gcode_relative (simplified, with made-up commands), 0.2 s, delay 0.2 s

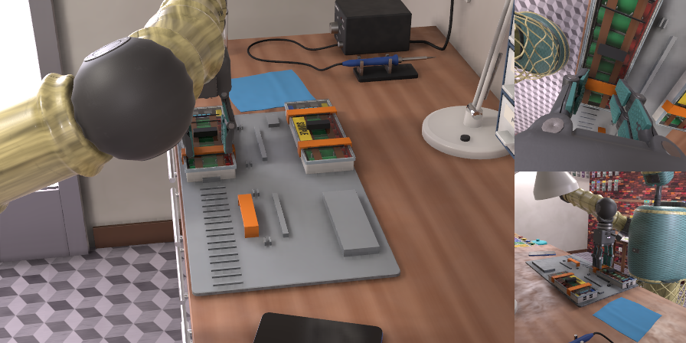R 599 178 58, 1 -1 -100, 100 7 1, 48. Camera 619 -1033 713, 4 86 -51, 100 -6 -2

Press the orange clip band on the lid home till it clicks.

G91 G1 X-0.4 Y-0.2 Z-9.3
